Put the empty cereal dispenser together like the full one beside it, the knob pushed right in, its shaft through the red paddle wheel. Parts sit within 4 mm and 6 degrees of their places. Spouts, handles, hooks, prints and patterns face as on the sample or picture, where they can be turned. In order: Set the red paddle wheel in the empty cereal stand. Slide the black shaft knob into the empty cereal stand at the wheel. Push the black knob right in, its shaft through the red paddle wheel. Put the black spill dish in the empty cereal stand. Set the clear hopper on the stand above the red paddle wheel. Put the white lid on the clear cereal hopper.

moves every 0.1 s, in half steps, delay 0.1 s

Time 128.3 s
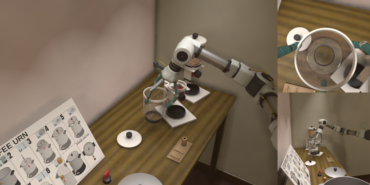C535 R518700528462591514574521565119t500437699i560535700m443533700e627667497

R495374562503510500500i482486500m516492500
R509378568503510500500
R527384572501510501500e453432482
R546392576501510501500
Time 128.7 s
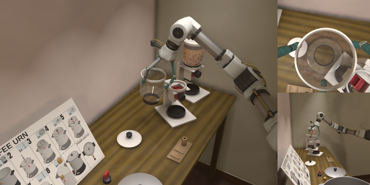C535 R517677540463591516577520560119t500437699i560535700m444533700e611657495

R565402579503512500500
R584414577503512500500i483486500m516493500
R595442560501510499500
R601468543503510500500
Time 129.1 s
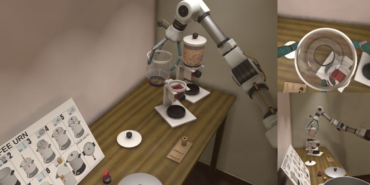C535 R526663552464591518580521556119t500437699i560535700m444533700e609649493

R601494518503508500500
R592516498503508500500
R573524485500506500500
R551522483
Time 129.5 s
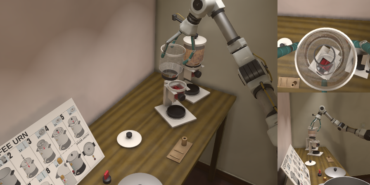C535 R542661558465591521583520552119t500437699i561535699m445534700e618652495

R530512484
R513504490
hold
Rt501513501i481486501m514491501
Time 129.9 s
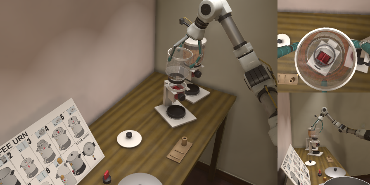C535 R549664556465591521584520551119t500437699i561535699m445534700e624658496

hold
R501496496
R500502494499500496500
R497508492496500493500
R496514493494500489500
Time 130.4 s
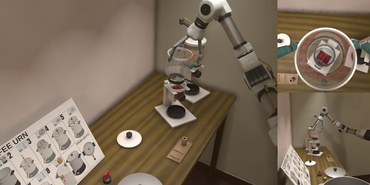C535 R549665556466592520584520550119t500437700i561534700m444533700e623657496

R497514494493500490500t501514500m513492500
R501510496
hold
hold
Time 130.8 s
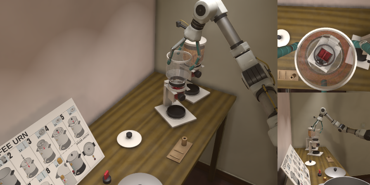C535 R548668555471594517585517550119t500437700i561535700m444533700e621656496

Rt501513500m513493500
Rt501513500
R501496496t501513500
R501502496t501513500m512493500
R500510497t501513500
R501516499t501513500
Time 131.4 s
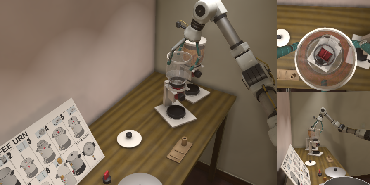C535 R548668555471594517585517550119t500437699i561535700m444533700e621656496

R501518499t501513500
R503518497t501513500
R503518497t501513500
hold
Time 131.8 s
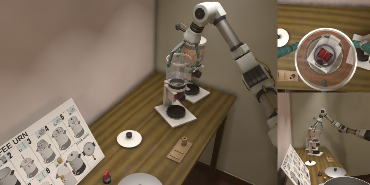C535 R548672555471594517585517550119t500438699i561535700m444534700e623658496

R501504496
hold
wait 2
Rt501506500i491493501m506496500
Rt500501500i500500501m500500501
